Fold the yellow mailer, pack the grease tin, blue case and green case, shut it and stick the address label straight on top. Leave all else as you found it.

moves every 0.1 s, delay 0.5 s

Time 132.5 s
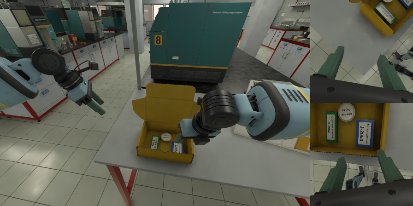C537 R530600316486595529599511512055e612544281 L448580340539591515538499407060e377551277

hold
hold
hold
hold
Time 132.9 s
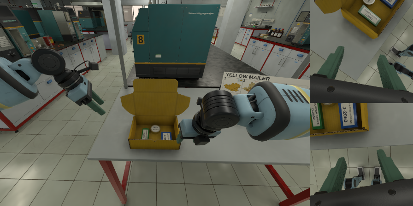C537 R530600316486595529599511512055e613544281 L448580340539591515538499407060e377551277

hold
hold
R509496506503494501500
R518491512507487503500
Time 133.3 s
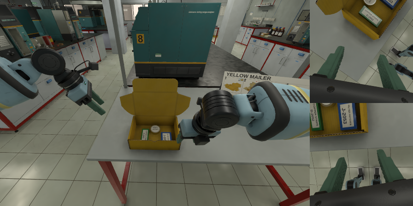C537 R530600316486595528599511512055e612544281 L448580340539591515538499407060e377551277

R521490516508485504500
R520491517508485504500
R517492517508485503500
R516492517508485503500
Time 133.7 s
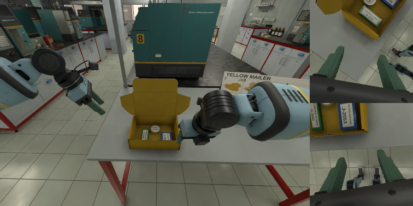C537 R531599316484594529598511516055e614544279 L448580339539591515538499407060e377551276

R515492518508485503500
R515492518508485503500
R513494518507485503500
R512494518507485504504
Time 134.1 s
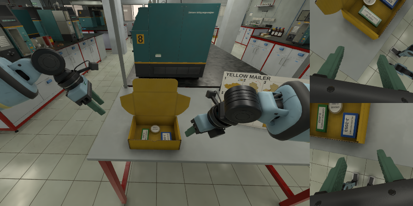C537 R540595323472589535591513539055e624546270 L448580340539591515538499407060e377551276

R511494519508485504500
R509495519508485503500e502503497
R508495519508485503500e500503500
R506495520508485503500 L502501503
